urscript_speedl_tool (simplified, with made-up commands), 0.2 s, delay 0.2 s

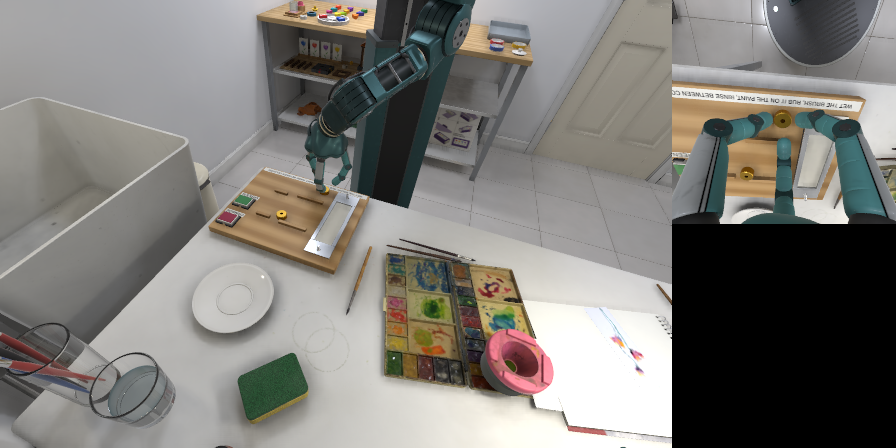R -2 482 612, 0 100 0, 69 0 -72, 31, tips 0 -24 152, 21 12 152, -20 12 152. Base. Camera 539, 4 72 69, 100 -5 0

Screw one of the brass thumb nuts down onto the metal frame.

speedl(in_tool([0.002, -0.001, 0.022, 0.00, 0.00, 0.00]), a=5)
rq_move(193)
set_thumb([0.000, 0.000, 0.000])
set_index([0.000, 0.000, 0.000])
set_middle([0.000, 0.000, 0.000])
set_base([0.000, 0.000, 0.00])
